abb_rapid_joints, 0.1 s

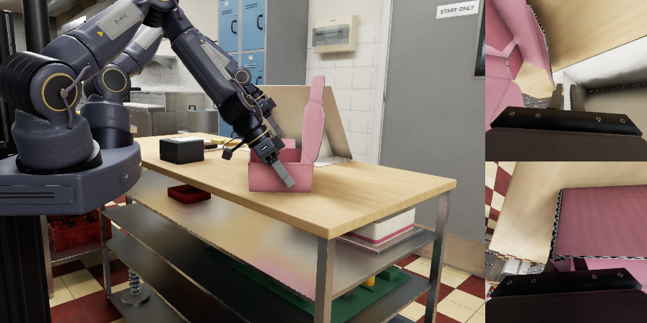R joints -55 71 -44 99 -32 5 70, 564 -38 870, 59 -13 -80, 8 99 -10, 24. L joints 36 36 22 95 -28 15 -9, 596 344 949, 59 -14 -79, 10 99 -10, 15. Torso joints 549. Base. Camera 400 -917 1103, 5 98 -20, 100 -5 1
T_ROB_R: MoveAbsJ [-55.5,70.7,-44.1,99.1,-32.1,4.8,70.5], vmax, fine, tool0;
T_ROB_R: g_MoveTo 24.2;
T_ROB_L: MoveAbsJ [36.5,35.6,22.0,95.1,-28.0,15.1,-8.5], vmax, fine, tool0;
T_ROB_L: g_MoveTo 14.6;
Set_torso [548.6];
Set_base [0.0,0.0,0.0];

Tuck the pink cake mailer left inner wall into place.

T_ROB_R: MoveAbsJ [-57.0,73.5,-46.1,99.2,-31.0,3.1,72.2], vmax, fine, tool0;
T_ROB_L: MoveAbsJ [36.7,40.1,19.9,94.3,-28.7,10.6,-8.7], vmax, fine, tool0;
